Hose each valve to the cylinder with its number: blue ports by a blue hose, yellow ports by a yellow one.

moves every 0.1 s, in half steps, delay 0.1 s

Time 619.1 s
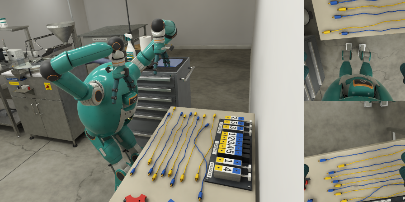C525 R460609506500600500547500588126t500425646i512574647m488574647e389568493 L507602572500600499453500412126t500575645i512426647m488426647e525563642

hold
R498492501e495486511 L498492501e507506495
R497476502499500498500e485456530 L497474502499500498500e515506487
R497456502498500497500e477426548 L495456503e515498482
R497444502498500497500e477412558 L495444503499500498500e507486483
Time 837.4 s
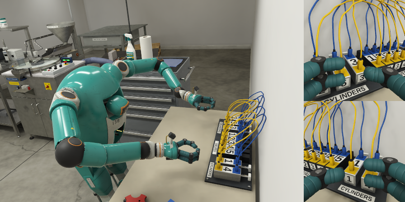C525 R538653453598514513513500401023t500479630i512519631m488520630e431610401 L570653539568514428427500431022t500520630i512480631m488481630e501615643

hold
hold
hold
hold
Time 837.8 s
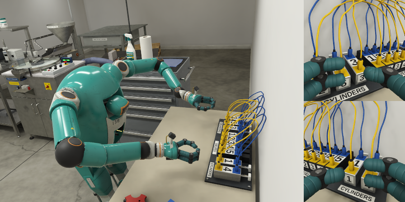C525 R538653453598514513513500401023t500479630i512519631m488520630e431610401 L570653539568514428427500431022t500520630i512480631m488481630e501615643

hold
hold
hold
hold
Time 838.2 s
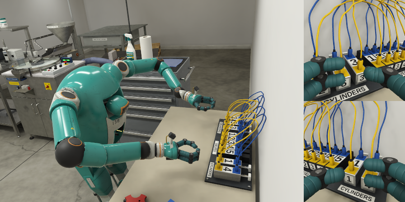C525 R538653453598514512513500401023t500479630i512519631m488520630e431610401 L570653539568514428427500431022t500520630i512480631m488481630e501615643

done
